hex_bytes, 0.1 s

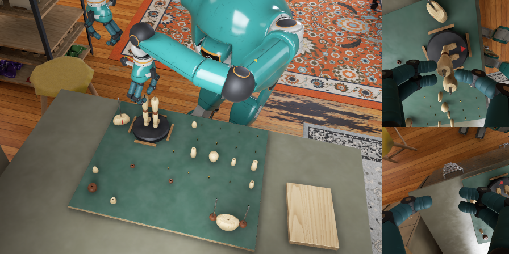R -260 756 1052, 4 100 2, 88 -3 -47, 37, tips 0 -27 130, 12 27 131, -12 26 131. L -107 825 850, -1 100 -2, 53 2 85, 24, tips 0 22 129, 12 -19 131, -12 -19 131. Base. Camera 990, 4 75 66, 100 -5 0

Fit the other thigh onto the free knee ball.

7C68497A57E7827997B508008008008008008008008008007C97FE760800800800C84800800800800800800800800800800800800
